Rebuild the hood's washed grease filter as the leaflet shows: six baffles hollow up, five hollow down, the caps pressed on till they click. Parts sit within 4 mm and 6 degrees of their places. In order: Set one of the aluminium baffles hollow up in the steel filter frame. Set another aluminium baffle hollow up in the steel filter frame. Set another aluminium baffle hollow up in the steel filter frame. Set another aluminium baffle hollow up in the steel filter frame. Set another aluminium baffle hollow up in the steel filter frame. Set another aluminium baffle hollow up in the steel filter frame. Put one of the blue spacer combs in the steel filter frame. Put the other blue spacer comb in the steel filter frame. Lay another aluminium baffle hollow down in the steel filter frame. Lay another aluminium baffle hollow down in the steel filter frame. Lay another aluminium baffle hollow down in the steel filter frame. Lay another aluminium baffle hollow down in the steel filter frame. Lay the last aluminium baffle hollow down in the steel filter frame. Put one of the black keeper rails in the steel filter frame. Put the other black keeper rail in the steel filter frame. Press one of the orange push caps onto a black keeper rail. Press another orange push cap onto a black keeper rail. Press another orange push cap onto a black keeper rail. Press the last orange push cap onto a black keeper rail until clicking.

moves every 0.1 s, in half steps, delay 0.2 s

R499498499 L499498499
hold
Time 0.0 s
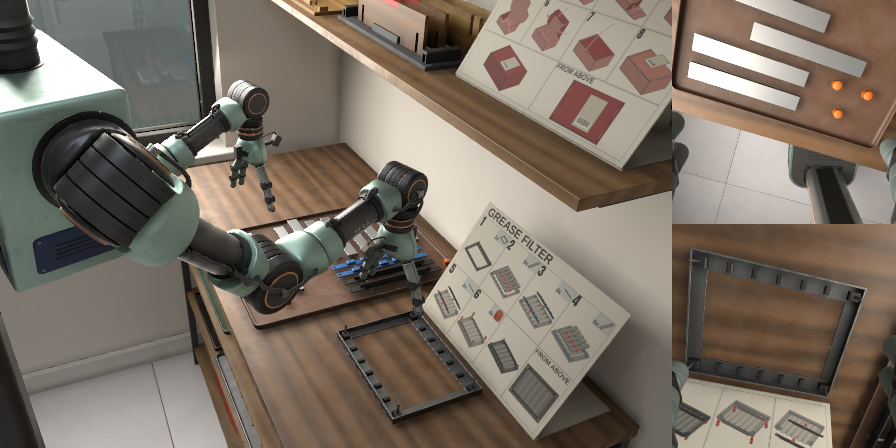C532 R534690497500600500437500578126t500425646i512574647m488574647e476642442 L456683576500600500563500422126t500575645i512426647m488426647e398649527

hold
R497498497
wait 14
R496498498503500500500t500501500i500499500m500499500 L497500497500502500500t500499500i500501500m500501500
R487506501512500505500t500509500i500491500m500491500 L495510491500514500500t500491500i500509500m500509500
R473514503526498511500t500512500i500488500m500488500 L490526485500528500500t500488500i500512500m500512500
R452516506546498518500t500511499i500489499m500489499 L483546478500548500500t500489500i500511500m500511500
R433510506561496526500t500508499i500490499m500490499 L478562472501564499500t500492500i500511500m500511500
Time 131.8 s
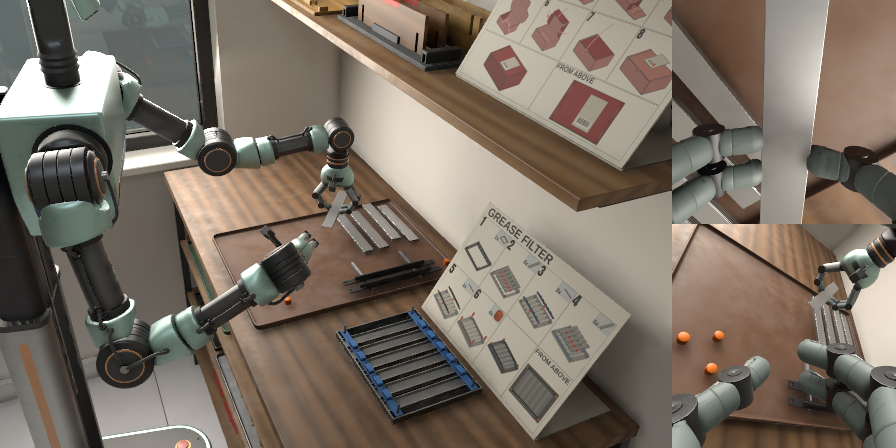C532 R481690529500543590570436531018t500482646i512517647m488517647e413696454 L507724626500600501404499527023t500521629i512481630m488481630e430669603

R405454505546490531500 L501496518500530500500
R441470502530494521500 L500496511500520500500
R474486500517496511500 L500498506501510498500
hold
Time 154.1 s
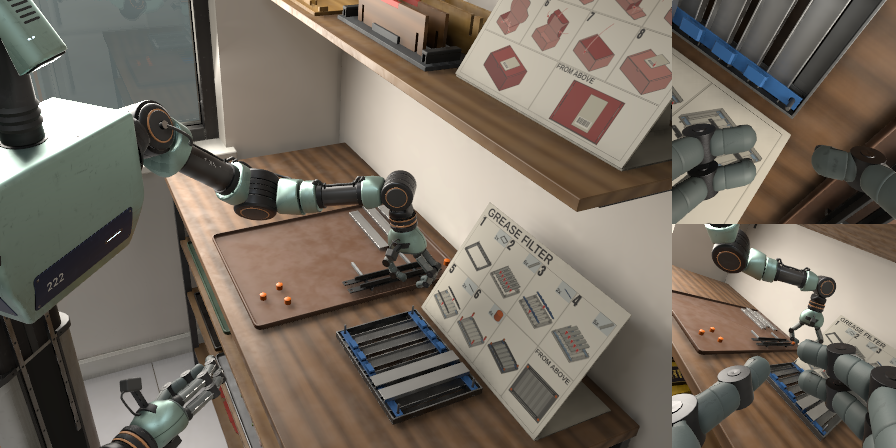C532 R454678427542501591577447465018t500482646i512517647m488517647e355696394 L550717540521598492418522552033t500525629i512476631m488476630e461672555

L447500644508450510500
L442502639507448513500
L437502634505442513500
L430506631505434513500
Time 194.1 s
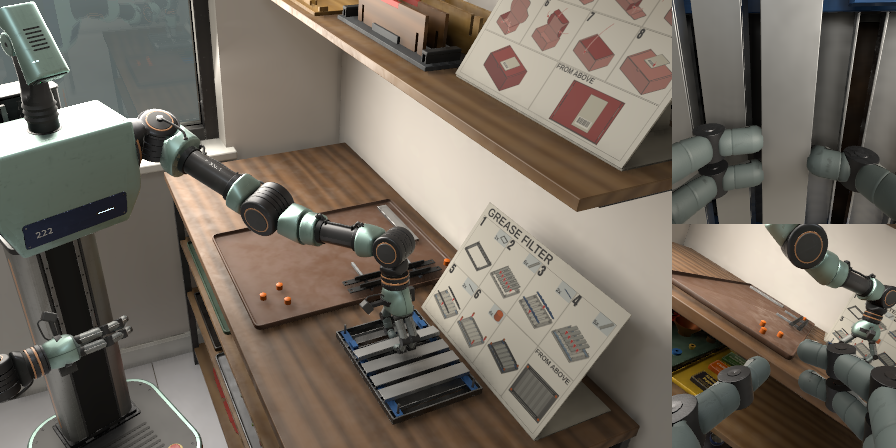C532 R397713490577501564555447436018t500482646i512517647m488517647e294731503 L541736505509598481463522590023t500522629i512481630m488481630e466681557

Rt500505498i500497499m500497499 Lt500498500i500501500m500502500
Rt500502500i500497500m500497500 Lt500501500i500499500m500499500
Rt500504499i500497499m500497499 Lt500502499i500498500m500498500
Rt500500501i500499500m500499500 Lt500503499i500497499m500497499
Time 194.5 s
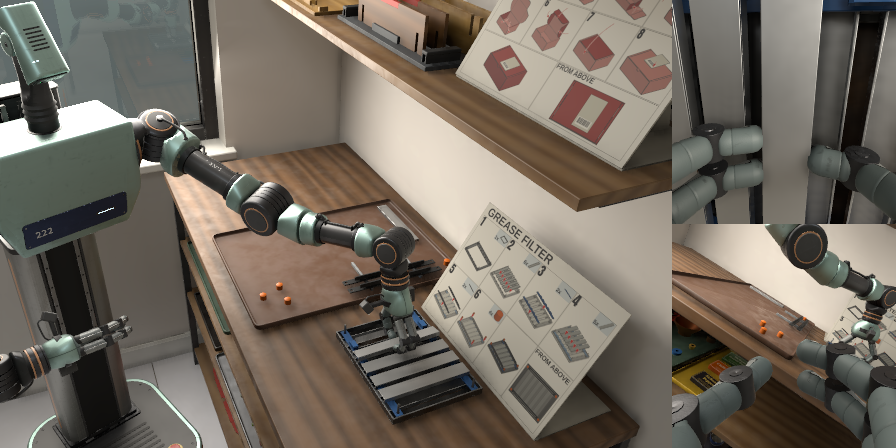C532 R397713490577501564555447436015t500484645i512516646m488516646e294731503 L541736505509598481463522590024t500522630i512480631m488481631e466682557

Lt500503500i500497500m500497500
Lt500502500i500497500m500496500
Rt500499500
hold
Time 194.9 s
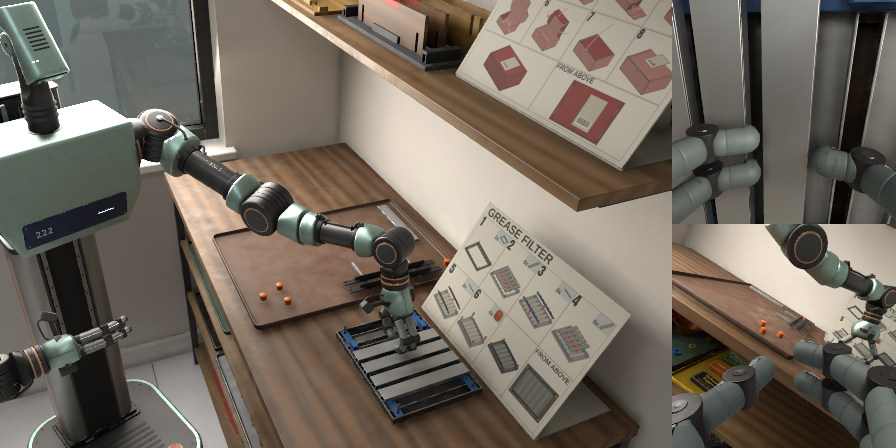C532 R397713490577501564555447436013t500485646i512514646m488514646e294731503 L541736505509598481463522590031t500526629i512477630m488478630e466681557

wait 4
L496496501
L496492501
L497480502
L499464506497498500500
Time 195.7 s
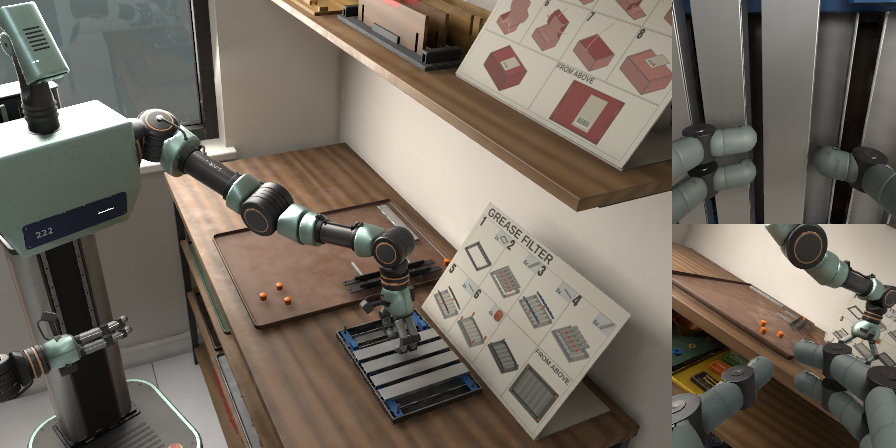C532 R397713490577501564555447436013t500484646i512514646m488514646e294731503 L541736505509598481463522590033t500526629i512476630m488476630e466682557

L509438516498494497500
L521420534497490492500
L545414569491480482500
L560424602488472474500
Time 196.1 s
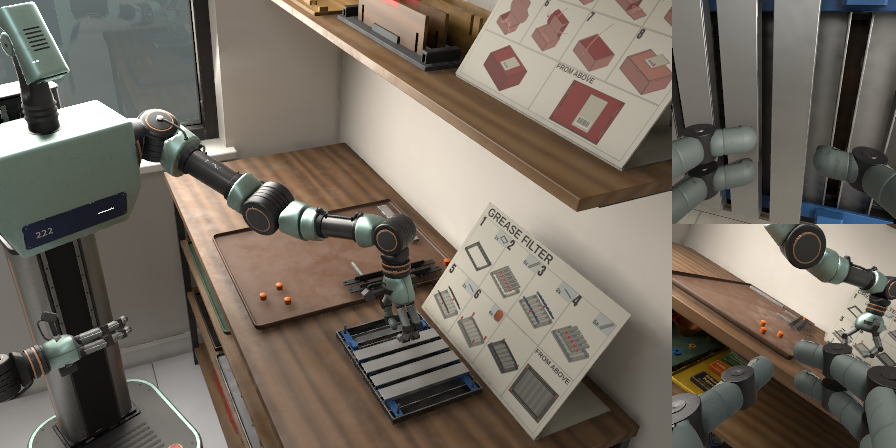C532 R397713490577501564555447436013t500484646i512514646m488514646e294731503 L542727507512597480461523589033t500526629i512476630m488476630e467682558

L561430627488468471500
L550440633491468474500
L540452638494468482500
L532460644498466487500
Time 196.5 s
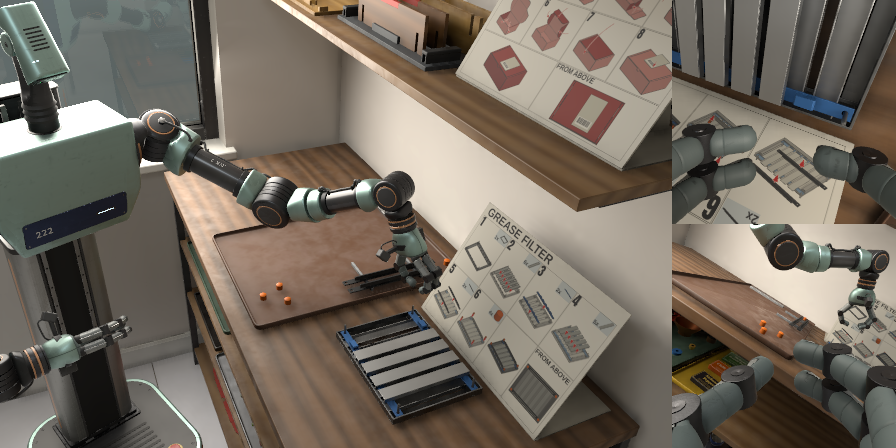C532 R397713491577501564555447436013t500484646i512514646m488514646e294731503 L555711528533592477450538578033t500526629i512476630m488476630e470687574

L522472644502466493500
L514482645506468495500
L508488642509468498500
L500490643508466501500
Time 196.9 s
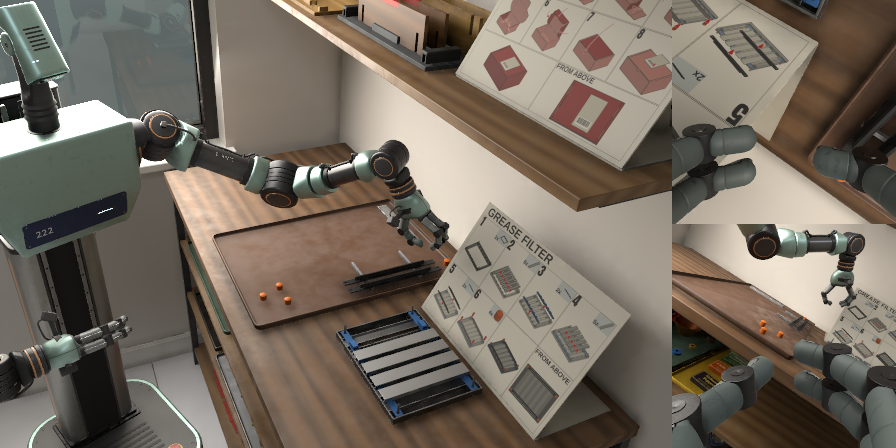C532 R397713491577501564555447436013t500484646i512514646m488514646e294731503 L561704559545588486436543563033t500526629i512476630m488476630e471688597

L491500640505462506500
L484510635498456511500
L481528614486448518500
L478542594478442524500
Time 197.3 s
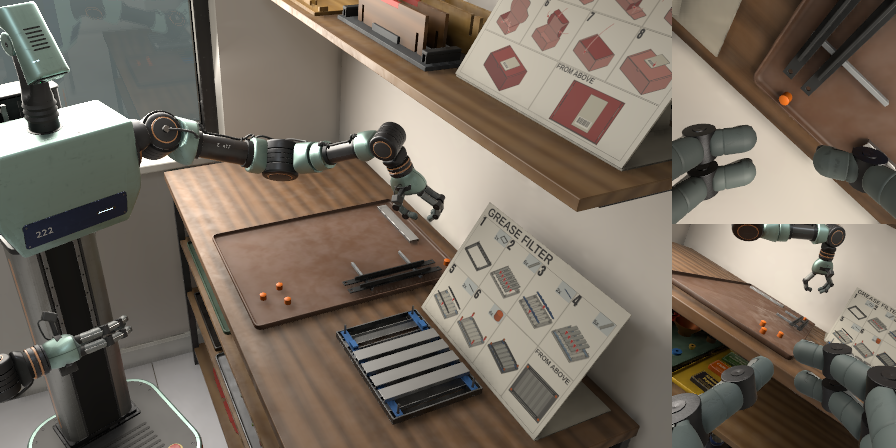C532 R397713491577501564555447436013t500484646i512514646m488514646e294731503 L561704589545589502420539546033t500526629i512476630m488476630e469682618

L476554591475438527500
L475556599479438526500
L470552616484438525500
L467546623490442523500
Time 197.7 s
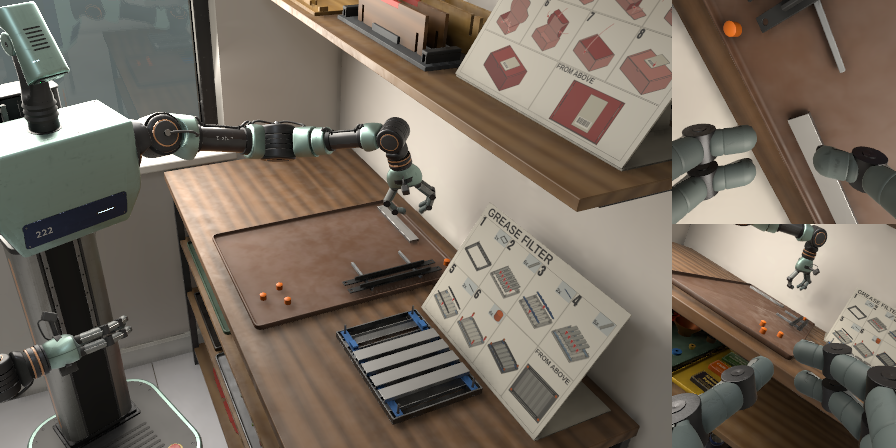C532 R397713490577501564555447436013t500484646i512514646m488514646e294731503 L557714610527596503404527503033t500526629i512476630m488476630e466674629

L470532603495454516500
L474522572497466512500
L485508536500482507500
L491502512
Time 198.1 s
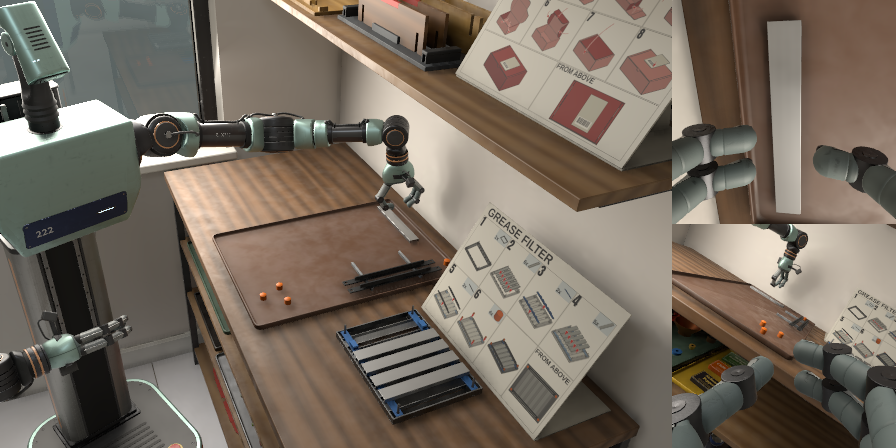C532 R397713491577501564555447436013t500484646i512514646m488514646e294731503 L551723633512599503407512465033t500526629i512476630m488476630e465670633

hold
hold
hold
hold
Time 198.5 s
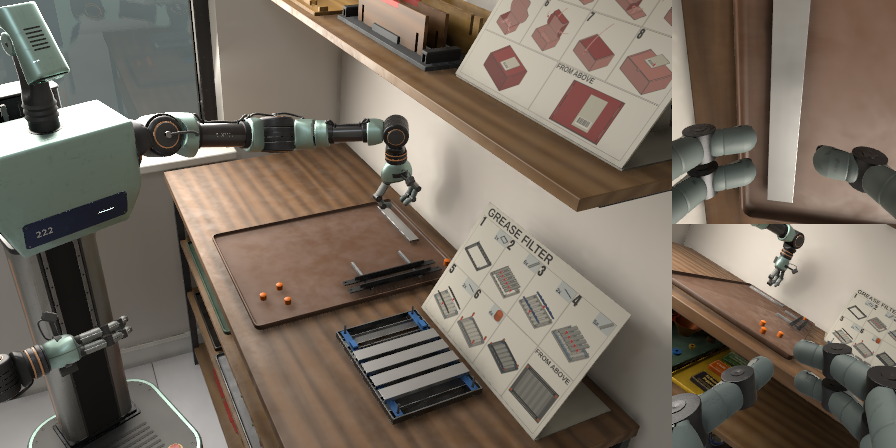C532 R397713491577501564555447436013t500484646i512514646m488514646e294731503 L550724636509600504409510460033t500526629i512476630m488476630e465670633

L499496498
R496500498
L496496498
hold
hold
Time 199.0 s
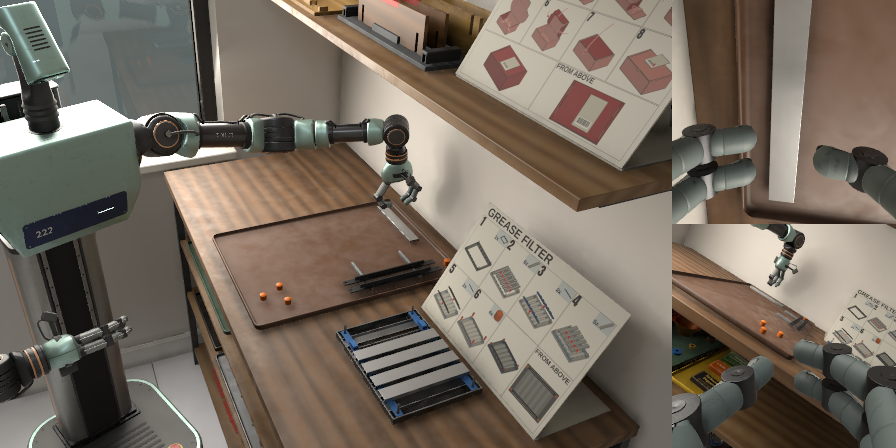C532 R397713490577501564555447436013t500484646i512514646m488514646e294731503 L550724636509600504409510460033t500526629i512476630m488476630e465671633

hold
L499524498499500498500
L500550500
L500564500
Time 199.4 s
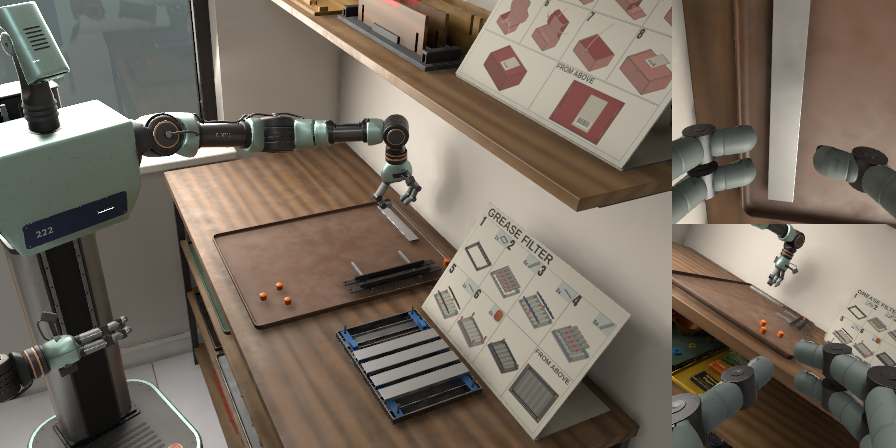C532 R397713490577501564555447436013t500484646i512514646m488514646e293731503 L550726635509599504409510460033t500526629i512476630m488476630e465671633

L500554500
L498542497
L496526498
L489508496500500500500
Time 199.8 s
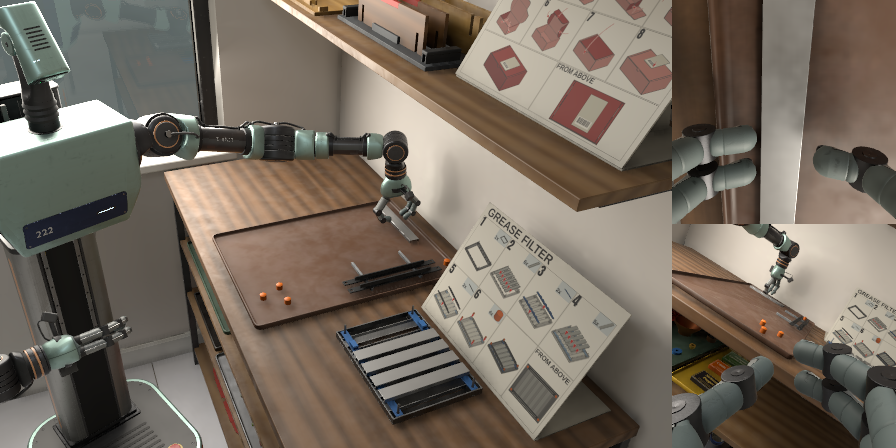C532 R397713490577501564555447436013t500484646i512514646m488514646e294731503 L551737635509599503409510460033t500526629i512476630m488476630e465675630

L481500495500500503500
L475496494498500504500
L474496492496500505500
L483498498494500509500
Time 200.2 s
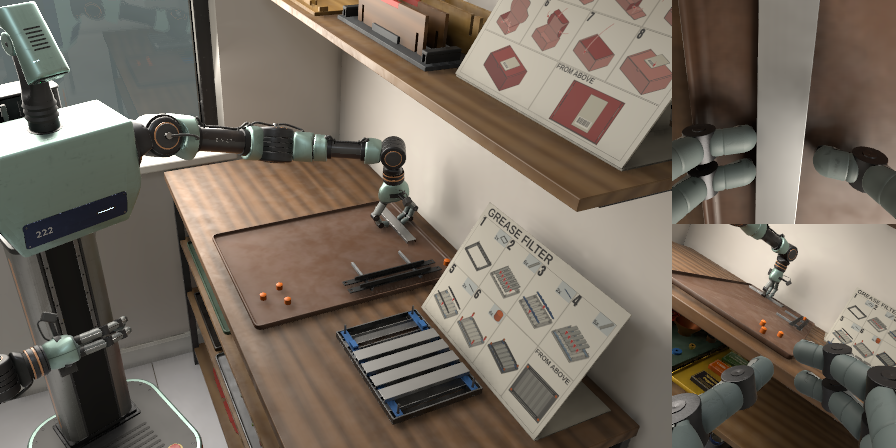C532 R397713490577501564555447436013t500484646i512514646m488514646e293731503 L548740634508600503409509460033t500526629i512476630m488475630e464677631

L489504496492500513500
L494506492496500511500
hold
L494498499
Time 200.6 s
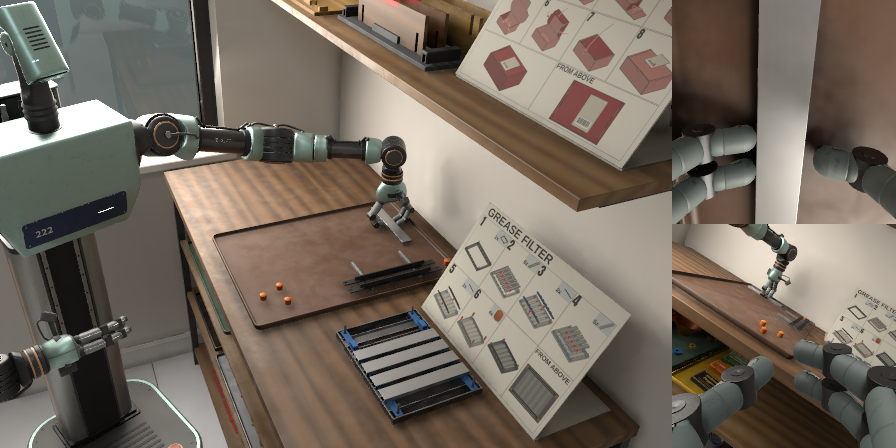C532 R397713490577501564555447436013t500484646i512514646m488514646e293731503 L546740633501600499409501460033t500526629i512476630m488476630e465677630

hold
Li500499501m500500501
hold
Lt500499501
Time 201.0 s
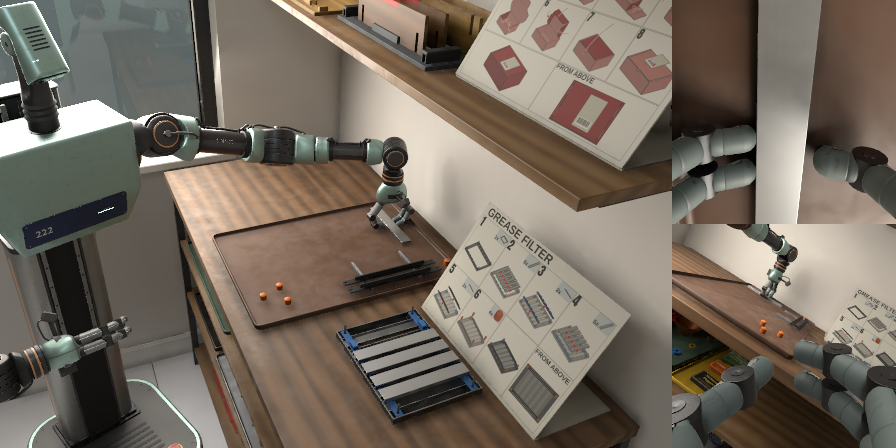C532 R397713490577501564555447436013t500484646i512514646m488514646e294731503 L545741633500600500408500460033t500526629i512476630m488476630e466678628

Lt500494500i500505500m500505500
Lt500495500
Lt500496500i500505500m500505500
Lt500502500i500502500m500500501
Lt500500499m500501499
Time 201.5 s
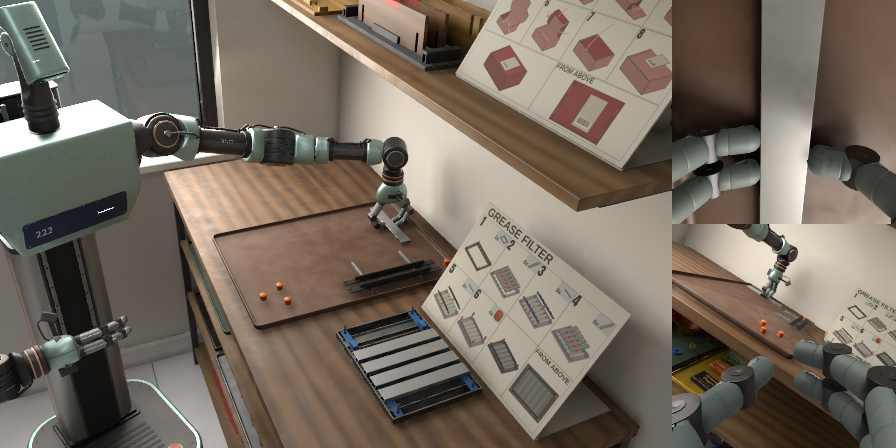C532 R397713490577501564555447436013t500484646i512514646m488514646e294731503 L545740633500600500409500460026t500522629i512479630m488479630e466678628

Lt500497498i500503498m500503498
Lt500493497i500504498m500505498
hold
R497498500 Lt500494498i500505499m500505499
hold
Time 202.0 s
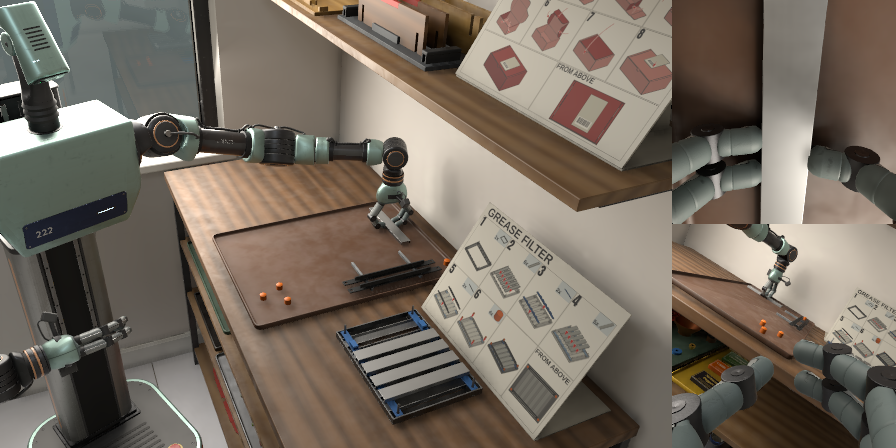C532 R397713490577501564555447436013t500484646i512514646m488514646e294731503 L545741633500600500409500460024t500521628i512480630m488480630e466678628

Lt500494498i500506498m500506498
hold
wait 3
L497494500
L497480500
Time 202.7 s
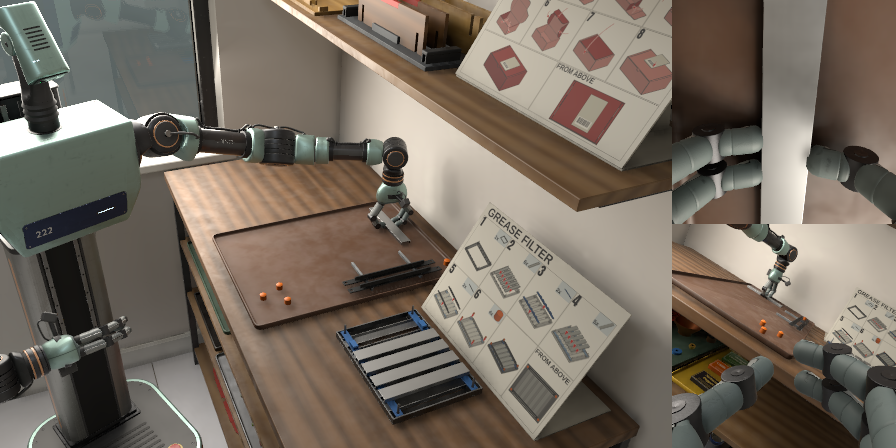C532 R397713490577501564555447436013t500484646i512514646m488514646e294731503 L545741633500600500409500460023t500521629i512481630m488481630e466678628

L498458501
L498434497499502498500
L499412486499506498500
L504408459500514493500
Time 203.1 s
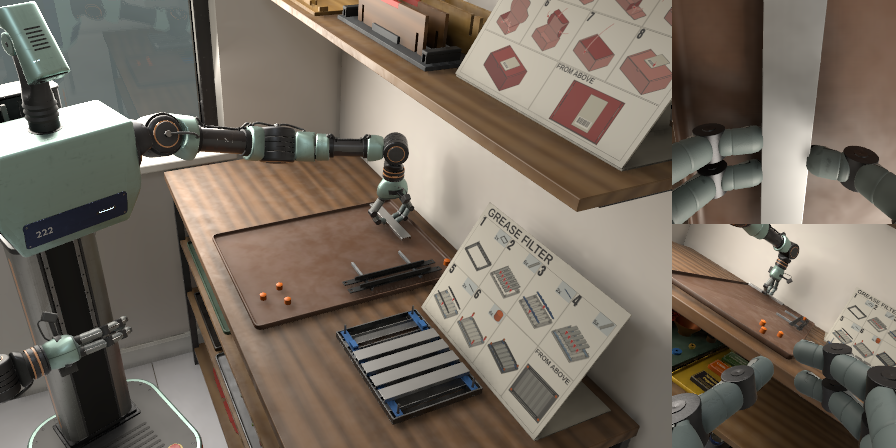C532 R397713490577501564555447436013t500484646i512514646m488514646e294731503 L546736633500600500408500460023t500521629i512481630m488481630e466676629

L512418420501528484500
L512432390501538479500
L506436372500542477500
L495436368500544477500
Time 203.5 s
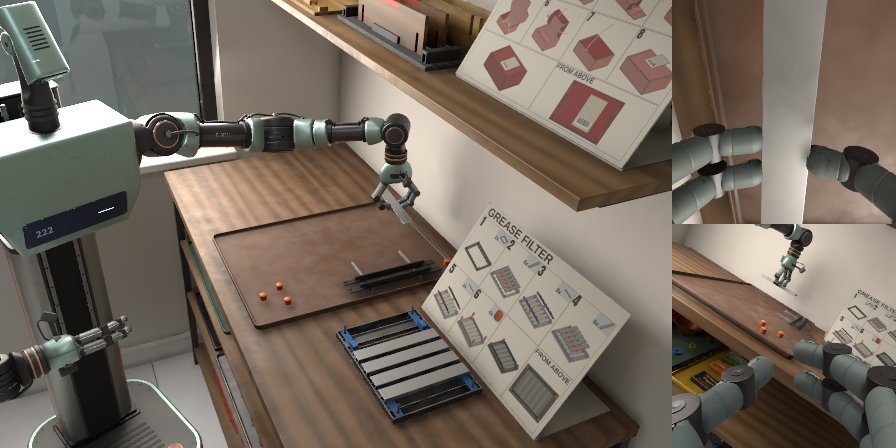C532 R397713490577501564555447436013t500484646i512514646m488514646e294731503 L548718621508600500404508474023t500521629i512481630m488481630e465670633

L482438370499544476500
L475446371499546476500
L473460372500552477500
L479480373501558479500
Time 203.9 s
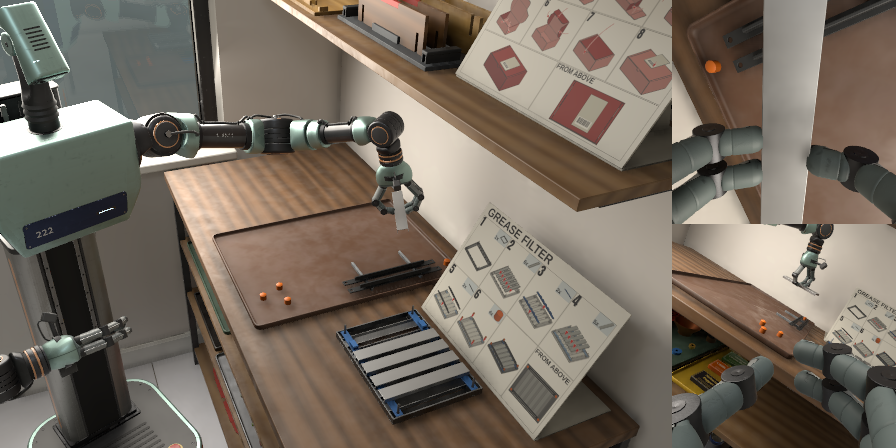C532 R397713490577501564555447436013t500484646i512514646m488514646e294731503 L547706594525597496403525505023t500521629i512481630m488481630e465671632

L489502373507562480500
L493510372510562480500
L491502366510564477500
L484488359512564473500
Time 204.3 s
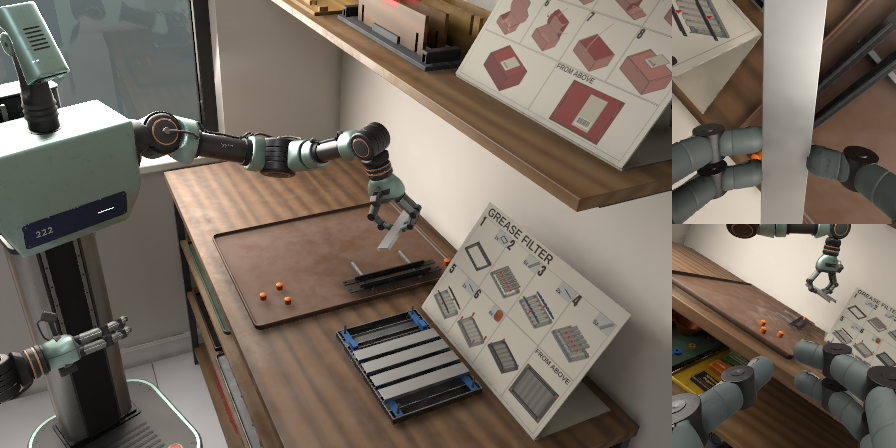C532 R397713490577501564555447436013t500484646i512514646m488514646e294731503 L544703567535593486419537544023t500521629i512481630m488481630e467682622

L476474360514562472500
L472468361514558472500
L472470371513552478500
L480502395510538497500
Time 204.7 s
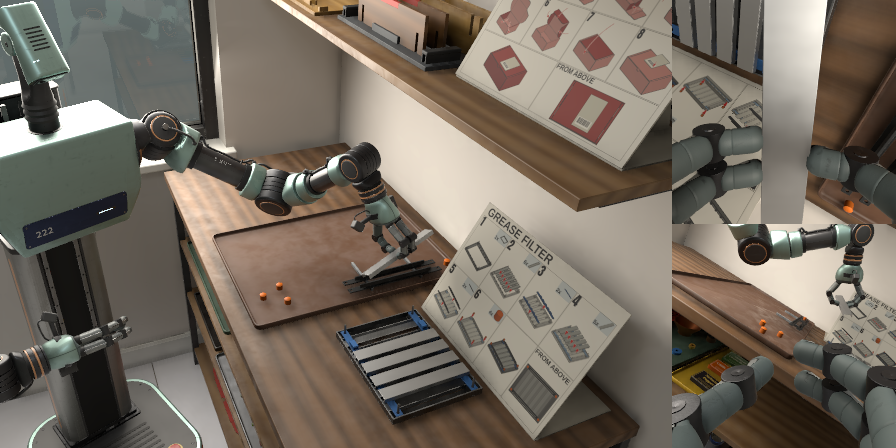C532 R397713490577501564555447436013t500484646i512514646m488514646e294731503 L541700534544586475460544580023t500521629i512481630m488481630e467696591

L495554431511516524500
L500598460510500543500
L492614473509494548500
L485606484507494540500
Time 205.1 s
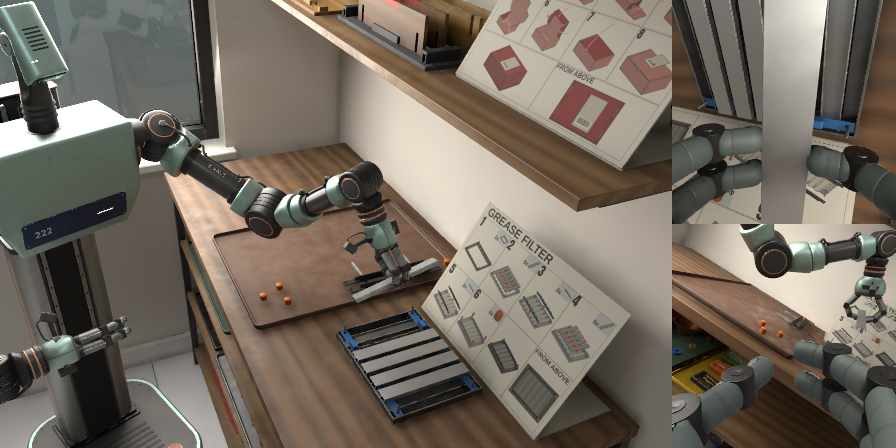C532 R397713490577501564555447436013t500484646i512514646m488514646e294731503 L539706518532591475470535589023t500521629i512481630m488481630e466695575

L484584489504496525500
L488564497501498512500
L496540501
L497522502
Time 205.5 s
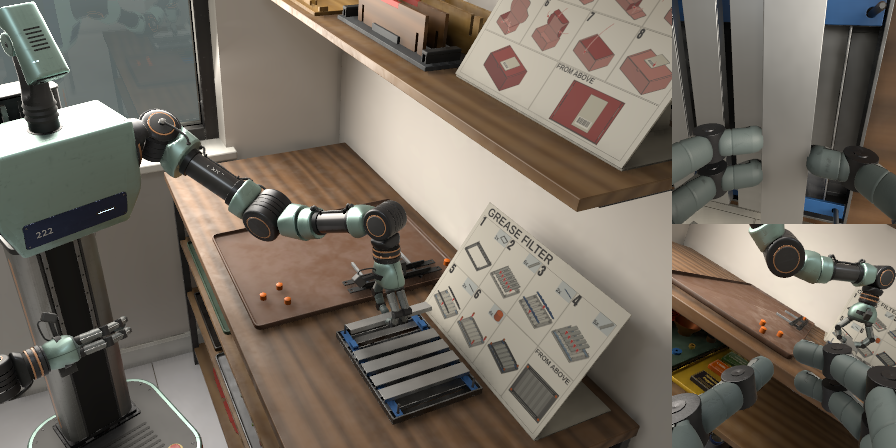C532 R397713490577501564555447436013t500484646i512514646m488514646e293731503 L536728514509598480460522589023t500521629i512481630m488481630e466691566

L498510501
hold
L498496501
hold
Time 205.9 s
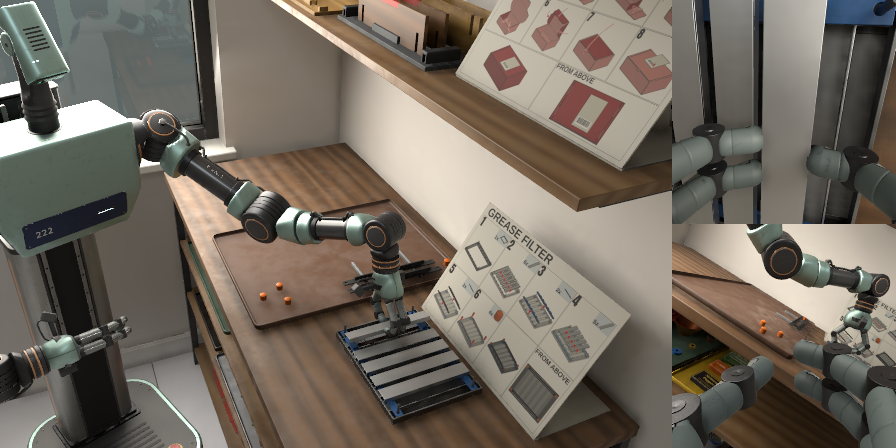C532 R397713490577501564555447436013t500484646i512514646m488514646e293731503 L536733514508598480460522589023t500521629i512481630m488481630e465693566

hold
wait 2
L500498503
hold
hold
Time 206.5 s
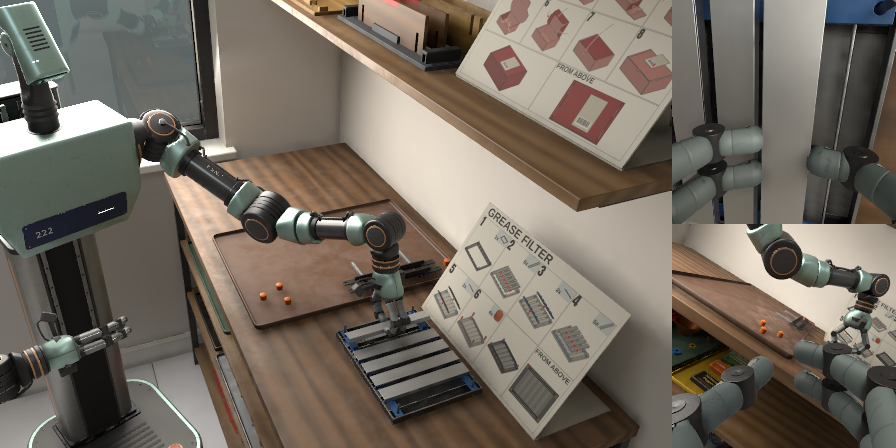C532 R397713490577501564555447436013t500484646i512514646m488514646e293731503 L536732514509598480460522589023t500521629i512481630m488481630e465693566

hold
L497500500503500500500
L497504500
L497508500
L498512501
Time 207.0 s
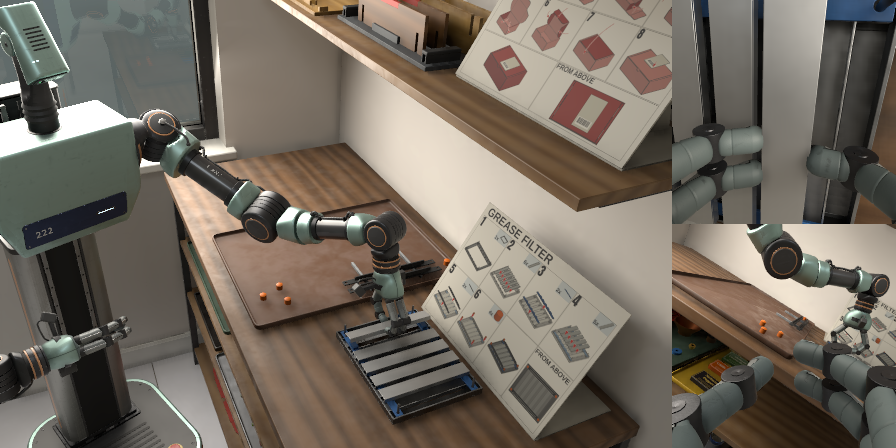C532 R397713490577501564555447436013t500484646i512514646m488514646e293731503 L536733514508598481460521589023t500521629i512481630m488481630e465693566

L498512501
L498510501
hold
L497500500
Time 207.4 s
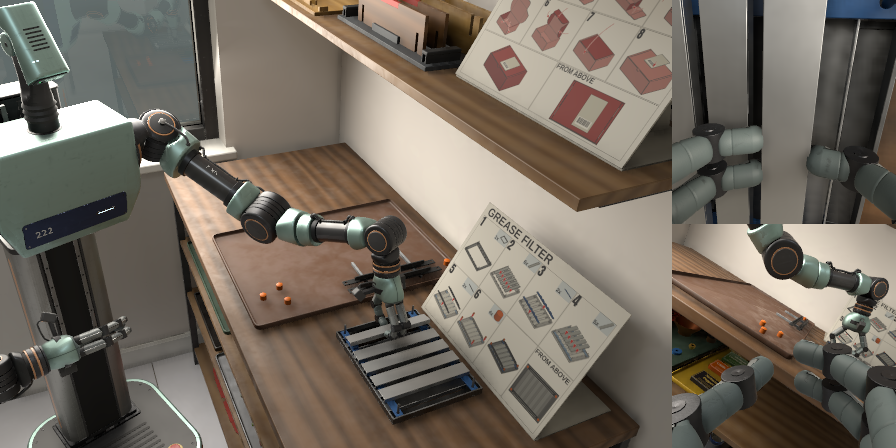C532 R397713490577501564555447436013t500484646i512514646m488514646e293731503 L536735514508598481460521589023t500521629i512481630m488481630e464693566

hold
hold
Lt500495498i500504499m500504499
Lt500498500i500502500m500502500
Lt500501500i500499500m500499500
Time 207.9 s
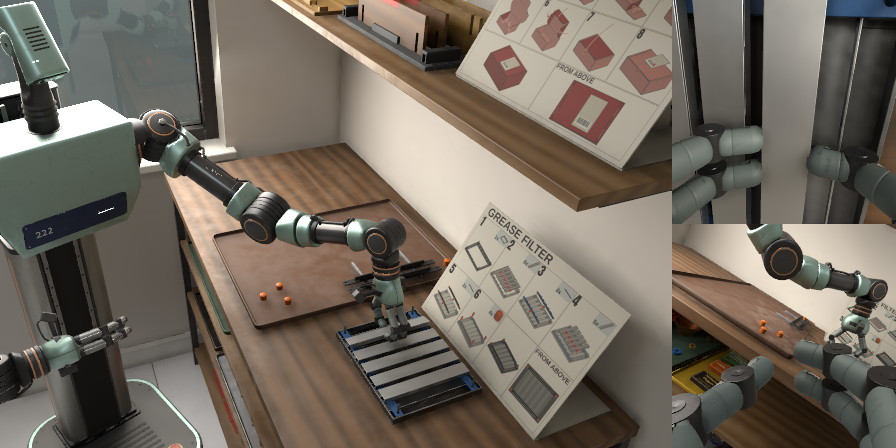C532 R397713490577501564555447436013t500484646i512514646m488514646e293731503 L536736514508598481460521589023t500521629i512481630m488481630e464693566

Lt500502500i500498500m500498500
Lt500503499i500497499m500497499
Lt500503500i500497500m500497500
Lt500502500i500497500m500497500
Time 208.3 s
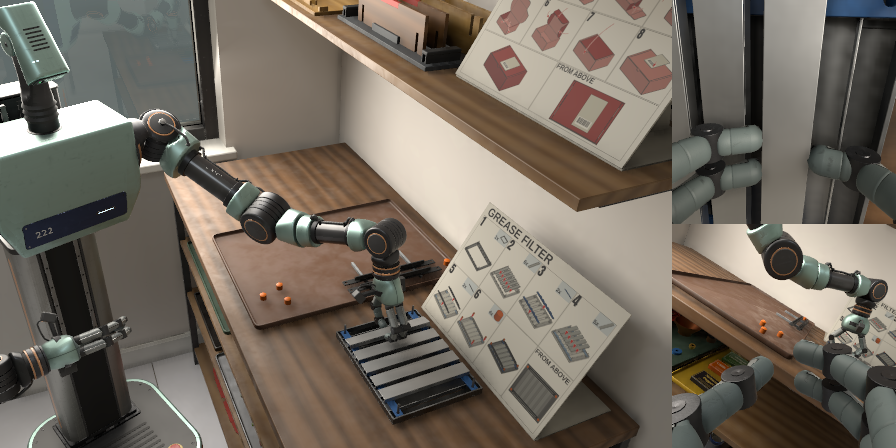C532 R397713490577501564555447436013t500484646i512514646m488514646e293731503 L536736514508598481460521589027t500523629i512479631m488479631e464693566

hold
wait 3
L497496502
L497494502
L498484501
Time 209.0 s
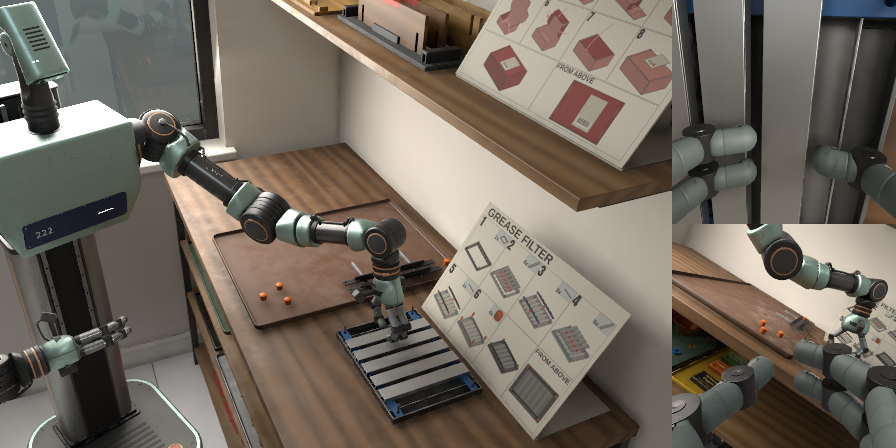C532 R397713490577501564555447436013t500484646i512514646m488514646e293731503 L536736514508598481460521589033t500526629i512476630m488476630e464693566

L497470500
R498496501498500497500 L494444495497500500500
R499490498492500493500 L486420488491500502500
R499480496482500486500 L468408471480502503500
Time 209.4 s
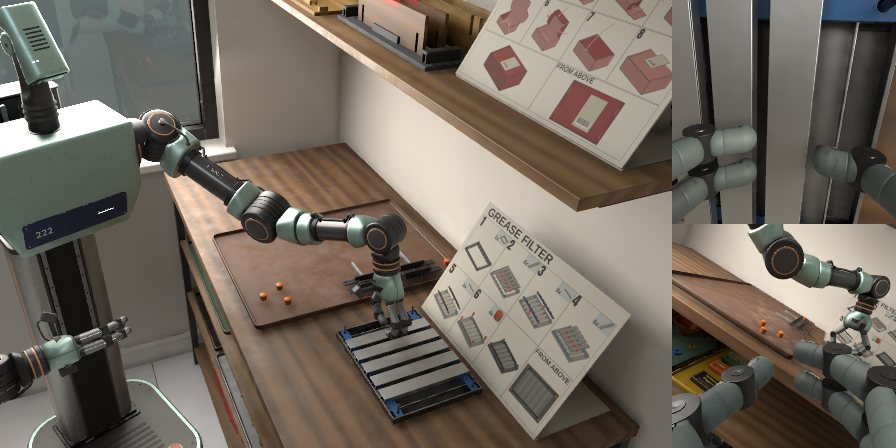C532 R397713490577501564555446436013t500484646i512514646m488514646e293731503 L536732514508598481460521589033t500526629i512476630m488476630e465692566

R501470494473500478500 L449410456469504506500
R501464494467498473500 L430412448463506508500
R500462493464498472500 L417416450462510509500
R500460493463500471500 L401418459463514511500
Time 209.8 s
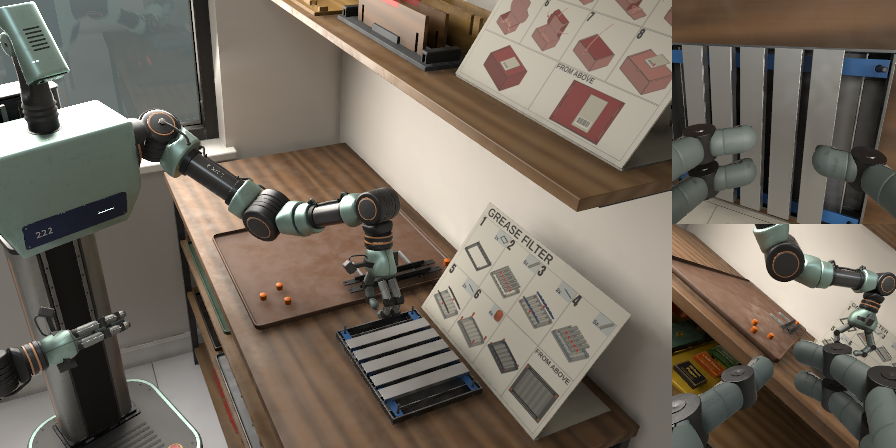C532 R398708489576502565546429447013t500484646i512514646m488514646e294731499 L527711505505592462461537584033t500526629i512476630m488476630e465693568

R499460496464500469500 L389420469467518513500
R499462498464498469500 L377424480471522515500
R499462498463498471500 L364428490474526515500
R499462498464498472500 L355436504479530516500
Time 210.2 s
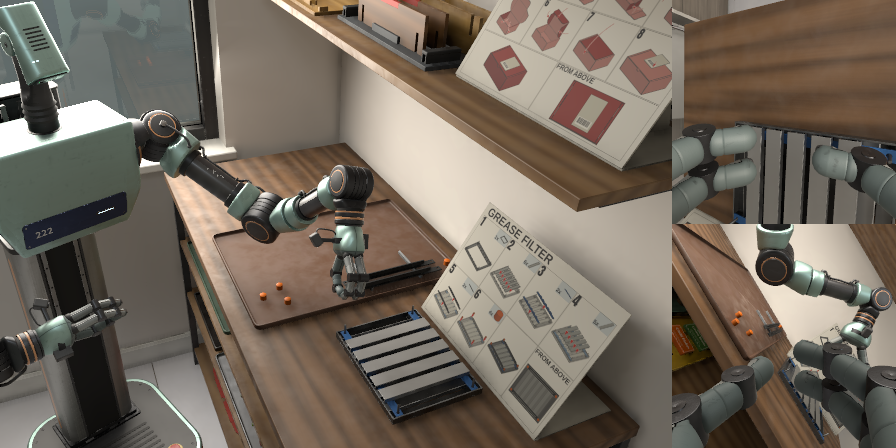C532 R398701488576502564531411467013t500484646i512514646m488514646e294731495 L508697498495582443466552578033t500526629i512476630m488476630e464697572

R497464500467498473500 L356446516485532514500
R497474500477498480500 L382460519490528510500
R498482501485500486500 L410472518492522509500
R498492501 L453486511
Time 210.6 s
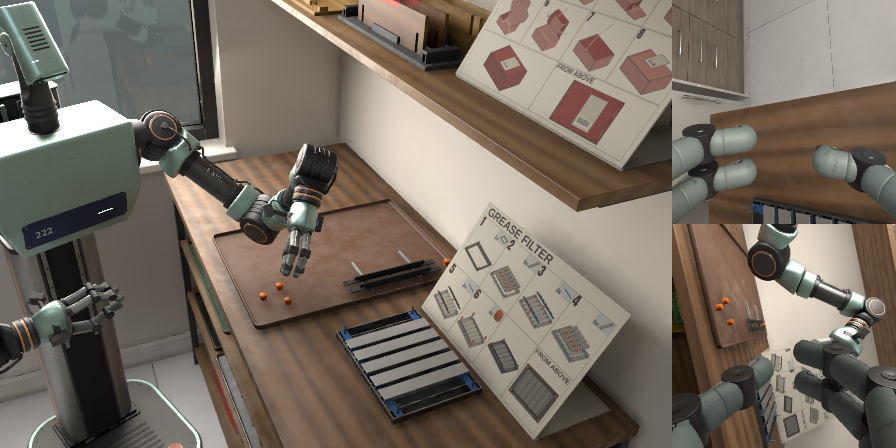C532 R398694487576504565512401491013t500484646i512514646m488514646e296730490 L478684499476573436477560577033t500526629i512476630m488476630e462701577

L484496505
hold
L498498501501502502500
hold
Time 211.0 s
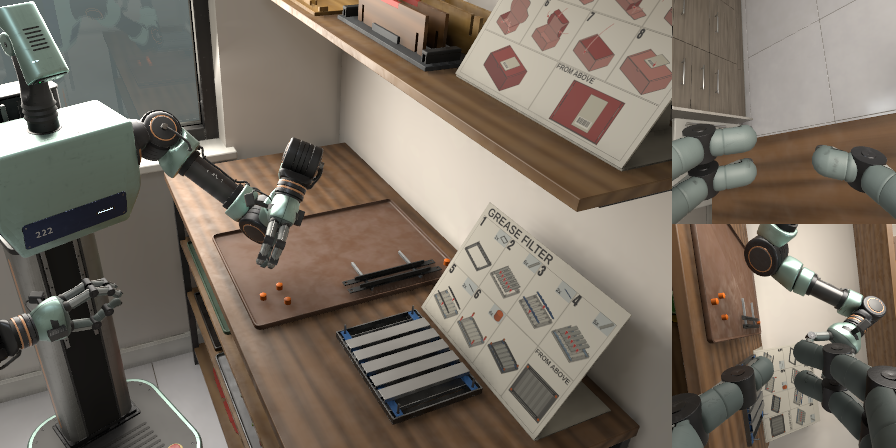C532 R398692487576504565509400495013t500484646i512514646m488514646e296729488 L470682500470570436481561577033t500526629i512476630m488476630e461703579

hold
hold
B500498506
B499496516
B499492528
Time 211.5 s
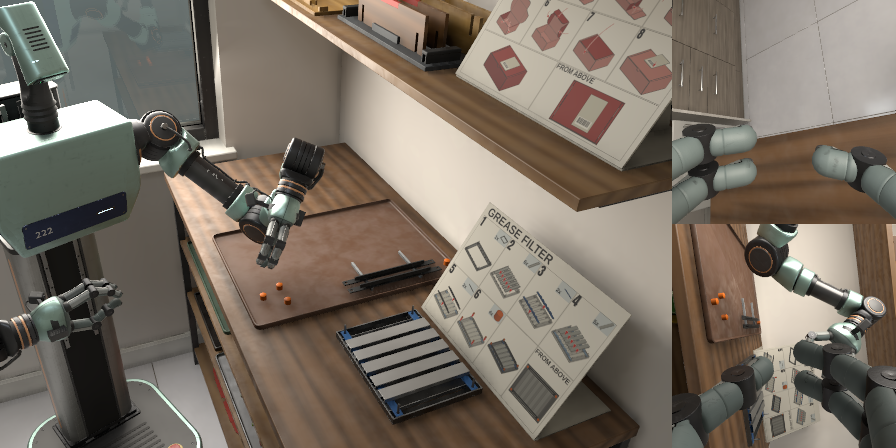C532 R398692487576504565509401495013t500484646i512514646m488514646e296729488 L470682501469571437481561577033t500526629i512476630m488476630e461703579

L497498500 B498489540
B498486550
B497484559
B497482567
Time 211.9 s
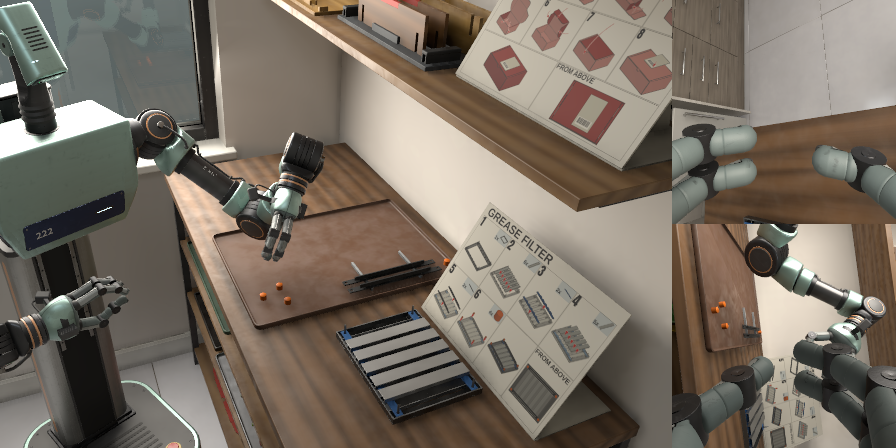C532 R401692490571504570509401496013t500484646i512514646m488514646e299729483 L472682508473571434475561575033t500526629i512476630m488476630e457703585

B497481574
B498480577
B498478580
B497477582
